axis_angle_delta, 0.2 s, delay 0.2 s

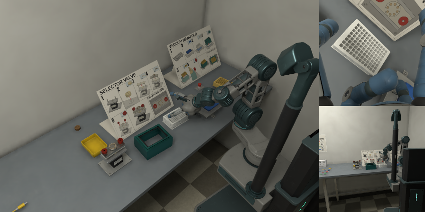R 472 182 116, 64 5 -77, 8 -100 0, 136, tips 0 -79 157, 100 0 155, 0 77 158, 24 0 98. Base. Camera -357 909 1131, 61 -43 -67, -57 -82 1

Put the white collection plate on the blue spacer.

position: 0.4 0.0 -0.8; gripper: 13.9; thumb: 0.0 0.0 0.0; index: 0.0 0.0 0.0; middle: 0.0 0.2 -0.1; ring: 0.0 0.0 0.0
base: 0.0 0.0 0.0
